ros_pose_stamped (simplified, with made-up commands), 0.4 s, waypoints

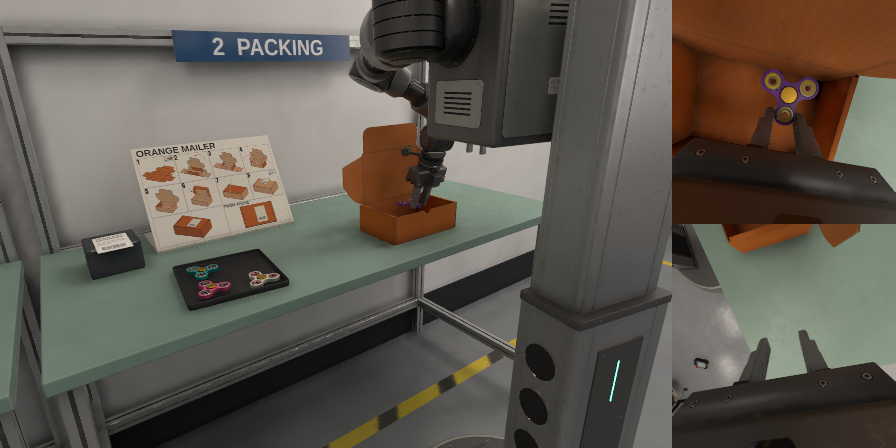R 528 -279 210, 0 0 -100, 98 18 0, 41. L 502 -55 74, 30 6 -95, 19 -98 0, 28. Base. Camera -543 632 434, 88 -35 -32, -38 -92 -3
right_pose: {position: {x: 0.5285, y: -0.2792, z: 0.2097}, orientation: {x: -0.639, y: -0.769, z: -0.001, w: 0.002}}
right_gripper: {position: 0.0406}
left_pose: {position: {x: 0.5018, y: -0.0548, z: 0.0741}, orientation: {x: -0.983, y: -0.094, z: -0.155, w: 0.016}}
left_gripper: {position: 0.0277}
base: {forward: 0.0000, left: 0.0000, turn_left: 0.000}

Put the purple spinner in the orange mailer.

right_pose: {position: {x: 0.5289, y: -0.2784, z: 0.2094}, orientation: {x: -0.639, y: -0.769, z: -0.001, w: 0.002}}
left_pose: {position: {x: 0.5077, y: -0.0527, z: 0.0214}, orientation: {x: -0.983, y: -0.094, z: -0.157, w: 0.015}}
left_gripper: {position: 0.0000}
